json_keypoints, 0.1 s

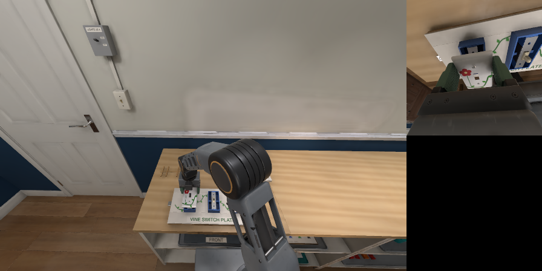R 410 234 100, -7 0 -100, -1 -100 0, 69. Base. Camera 26 167 730, 80 0 -60, 1 -100 0
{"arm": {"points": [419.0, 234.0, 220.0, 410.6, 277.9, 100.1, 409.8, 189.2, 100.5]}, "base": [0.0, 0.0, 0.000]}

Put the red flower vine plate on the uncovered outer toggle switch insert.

{"arm": {"points": [419.2, 234.5, 211.8, 410.6, 274.1, 92.2, 409.3, 195.3, 92.1]}}
